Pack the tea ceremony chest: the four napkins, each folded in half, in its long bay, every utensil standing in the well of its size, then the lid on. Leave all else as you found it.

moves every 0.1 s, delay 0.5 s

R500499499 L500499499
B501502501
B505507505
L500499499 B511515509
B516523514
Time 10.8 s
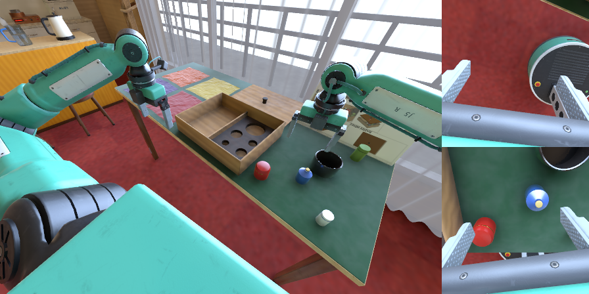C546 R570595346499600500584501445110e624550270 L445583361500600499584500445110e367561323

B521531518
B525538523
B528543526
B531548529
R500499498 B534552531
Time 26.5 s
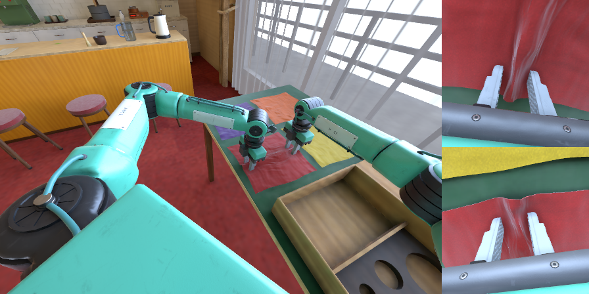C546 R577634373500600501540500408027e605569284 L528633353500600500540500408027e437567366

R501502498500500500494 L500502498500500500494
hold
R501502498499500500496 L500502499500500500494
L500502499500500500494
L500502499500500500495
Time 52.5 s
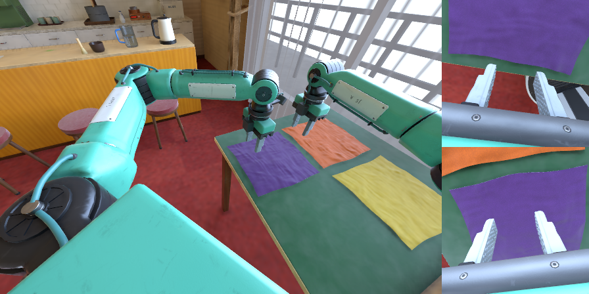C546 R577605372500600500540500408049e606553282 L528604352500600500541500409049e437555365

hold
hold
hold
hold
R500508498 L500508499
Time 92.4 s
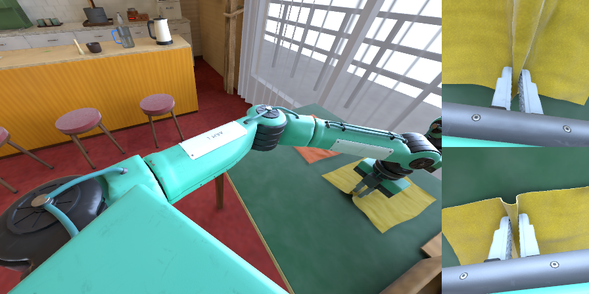C546 R667630339500600500541500409010e638567251 L618629319500600500540500409010e525567331

R497474499 L497475500
R496472499 L497473499
R496471499 L497471499
R496470499 L496470499
R495469499 L495470499
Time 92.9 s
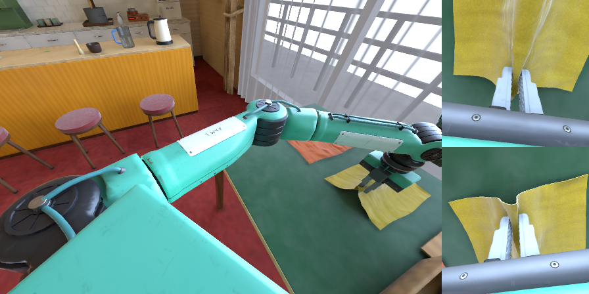C546 R667622340500600500541500409010e639563250 L618620319500600500541500409010e525562332

R494470498 L494471499
R491471498 L491471498
R487471498 L487472498e493485506
R480471498 L480472498e488484511
R473472497500500499500 L473472498
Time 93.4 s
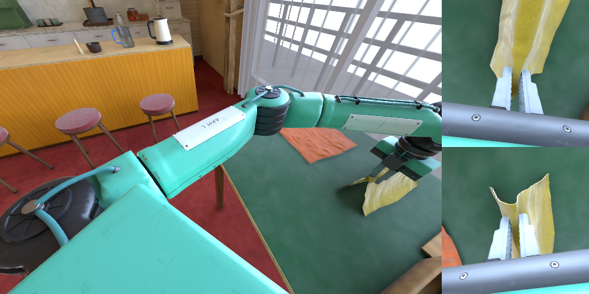C546 R666607339500600500541500409010e639556250 L617606319500600500541500409010e524554333

R467475497 L467475498
R465477497 L464477498
R465482497 L464482498
R465487498 L465487497
R466491498 L466491497
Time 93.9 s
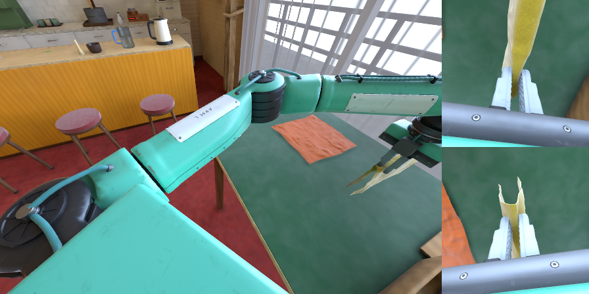C546 R660593339500600500541500409010e639550248 L611592318500600500541500409010e520546336

R467493498 L467493498e477496515
R468494498 L468494499
R469494498 L468495499
R470495499 L469496499
R471495499 L470496499
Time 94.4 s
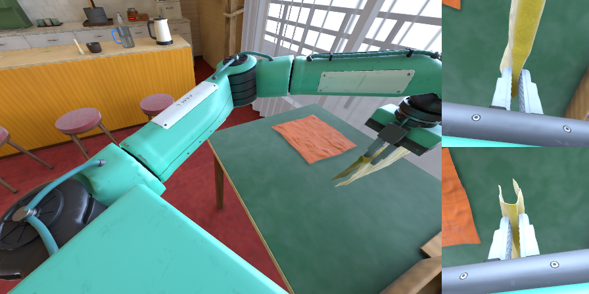C546 R643582338501600500541499409010e640546246 L594581317500600500541500409010e508542347

R472496499 L472496498
R473497499501500500500 L473497498
R475497499e496492505 L475498499
R476498499e495486503 L476498499e480491507
R478497499e495489505 L478498499e480484504
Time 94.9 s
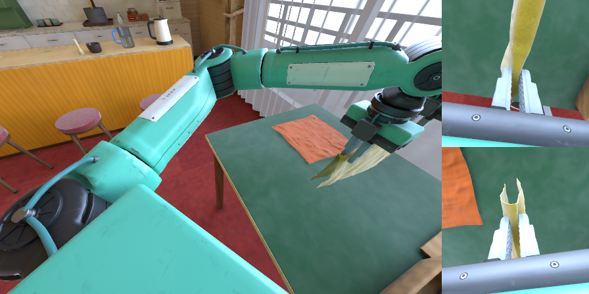C546 R627580337500600500541499409010e640545247 L578578316500600500541500409010e495541355

R480498499 L480497499e482488504
R483499499 L482498499
R485499499 L484499500
R486499499 L486500499
R488499499 L488499499500500501500
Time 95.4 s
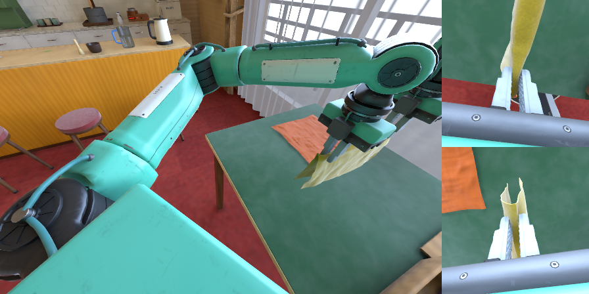C546 R613578336500600500541500409010e638541248 L565577316500600500541500409010e484540359

R490499499 L489499499
R491499499 L491499499
R492499500 L492499499
R493499500 L493499499
R494499499 L494499499
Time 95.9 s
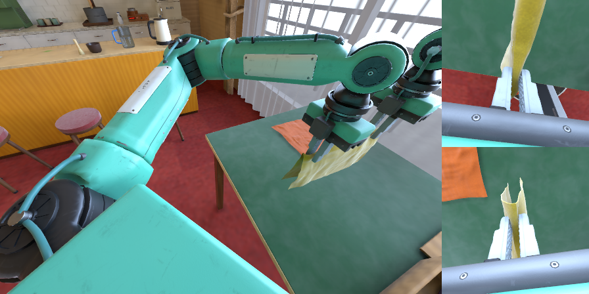C546 R605578336500600500541500409010e637540250 L556577315500600500541500409010e477537361

R495499499 L495499499
R497499499 L496499499
hold
R499499499
hold
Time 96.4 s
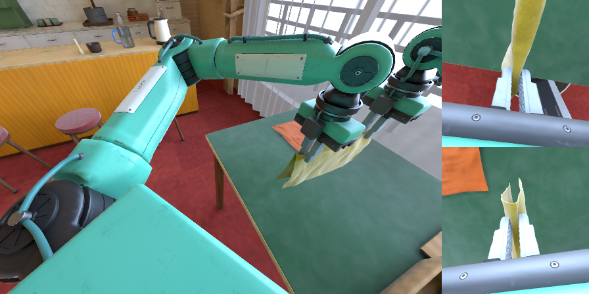C546 R600578336500600500541500409010e636540252 L552577315500600500541500409010e473537362

hold
hold
hold
hold
hold
B498498500
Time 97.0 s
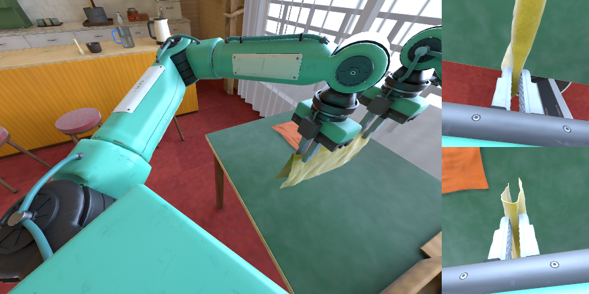C546 R599578336500600500541500409010e636540252 L550577315499600500541500409010e472537362

B493491500
L500499497 B485482500
B477472500
B471464500
B466457501
B462452501
B459449500
B458449500
B459451500
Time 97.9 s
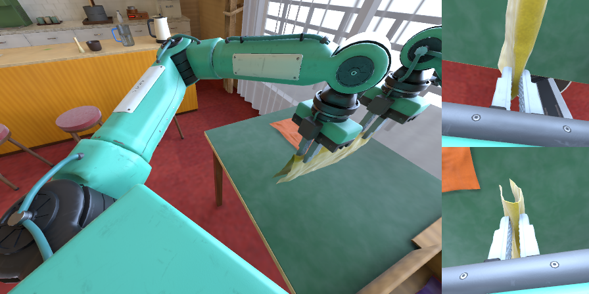C546 R599578336500600500541500409010e636539250 L551577314500600500541500409010e473537361

B463454500
B467458500
B472465500
B478473500
L497499501 B486483500
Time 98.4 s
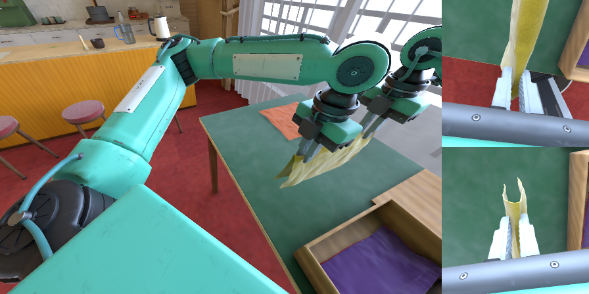C546 R599578336500600500541500409010e636540252 L550577315499600500541500409010e472537362

B494492500
hold
hold
hold
hold
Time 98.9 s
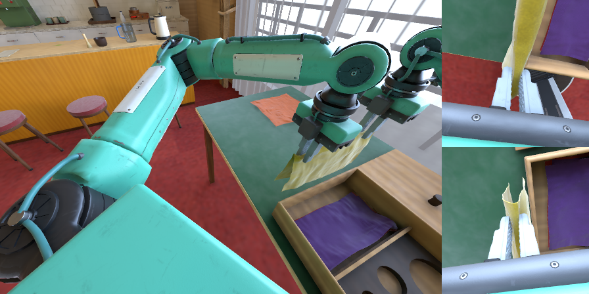C546 R599578337500600500541500409010e635540253 L551577316499600500541501409010e472537363

hold
hold
R499500500
R499500500 L499500500
hold
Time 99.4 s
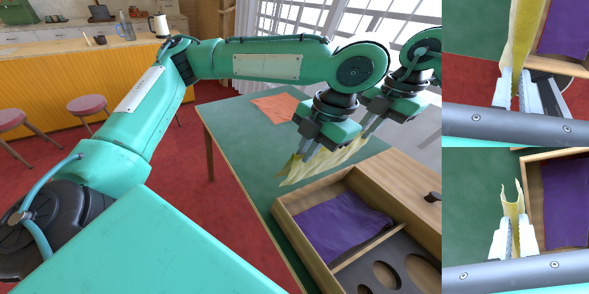C546 R599578336500600500541500409010e636540252 L551577315499600500541500409010e473537362

hold
hold
hold
hold
hold
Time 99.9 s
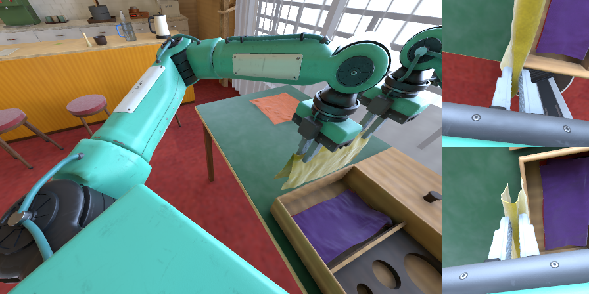C546 R599578336500600500541500409010e636540252 L551577315499600500541500409010e472537362

hold
hold
hold
hold
hold
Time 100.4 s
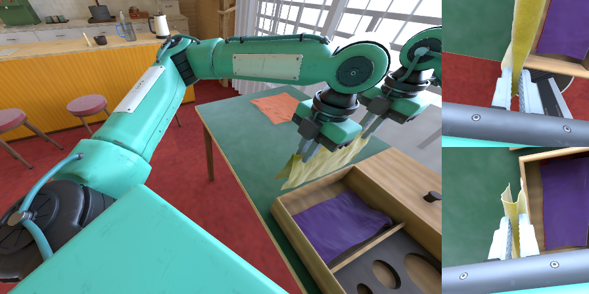C546 R599578336500600500541500409010e636540252 L551577315499600500541500409010e472537362

hold
hold
hold
hold
hold
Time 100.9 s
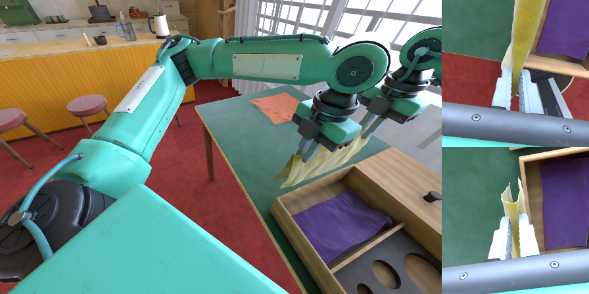C546 R599578336500600500541500409010e636540252 L551577315499600500541500409010e472537362

R501499495 L501499496
R503499492 L503499492
R505499490 L504499489
R504499490 L504500489
R504499490 L504500490
